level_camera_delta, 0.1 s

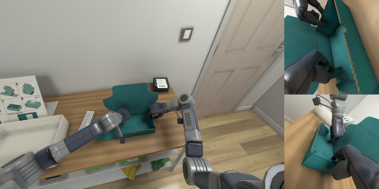R 61 605 422, -27 96 12, -96 -28 4, 2, tips 16 37 123, 16 64 124, 6 44 66, -10 42 59, -22 41 53. L -131 617 416, -40 83 38, -77 -8 -63, 0, tips 11 -41 124, 16 -52 125, 6 -45 63, -10 -43 56, -22 -42 51. Base. Camera 658, 0 69 72, 100 0 0

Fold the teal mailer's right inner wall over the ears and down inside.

R493501499501501490501t500503499i500499500m500500505r500498505l501498504 L500505499499501500500t507467483i507533480m500500500r500500500l501501501 B500500500
